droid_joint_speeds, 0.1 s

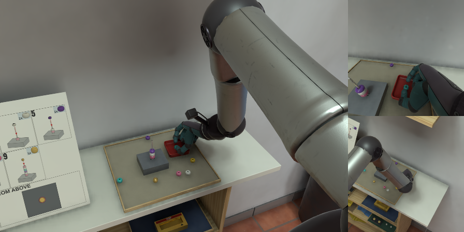R joints 15 79 -19 79 -57 -45 87, 636 -159 19, 20 51 -84, 93 -38 0, 12, tips 18 28 107, 18 65 107, 7 45 64, -10 42 57, -22 41 51. Torso joints 810. Camera 70 244 630, 67 -47 -57, -56 -83 2

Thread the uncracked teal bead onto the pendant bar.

[-0.04, -0.21, -0.02, 0.18, -0.07, 0.01, 0.06, 0.85, -0.005, -0.011, -0.001, 0.000, 0.000, 0.000, 0.000, 0.000, 0.017, 0.001, -0.005, 0.017, 0.000, 0.004, 0.011, 0.001]
